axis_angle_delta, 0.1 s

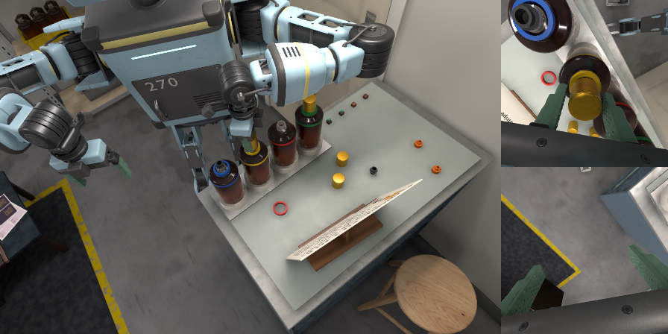R 379 -197 287, 0 0 -100, 0 100 0, 110. L 313 179 238, 0 0 -100, -95 32 0, 45. Base. Camera 811 207 910, -53 -5 -85, 13 98 -14

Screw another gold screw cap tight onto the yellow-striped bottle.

right position: 0.0 0.0 0.0
left position: 0.0 0.0 0.0; gripper: 0.5
base: 0.0 0.0 0.0
